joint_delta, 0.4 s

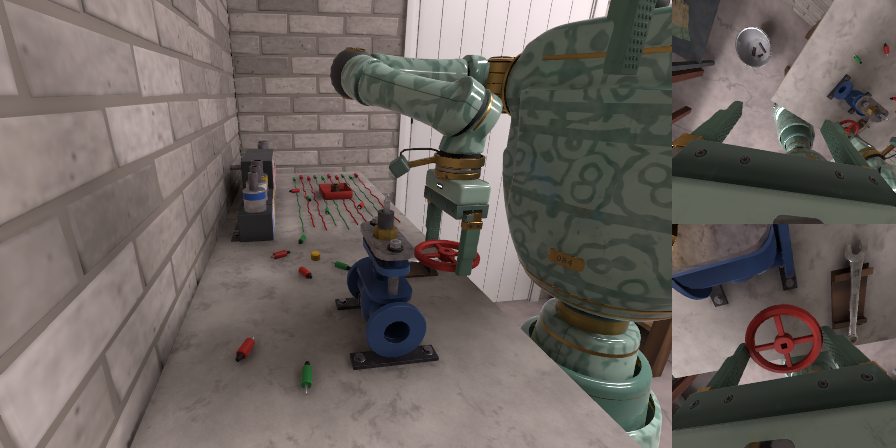R joints 106 25 -103 123 -120 94 -91, 375 -68 101, 1 -1 -100, -34 -94 1, 99. L joints 133 39 -99 86 162 -131 95, 513 231 356, 0 0 -100, 0 -100 0, 110. Torso joints 269. Base. Camera 771 288 334, -45 -82 -35, -88 48 0

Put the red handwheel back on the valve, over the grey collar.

R607509566453616575403490 B500500500
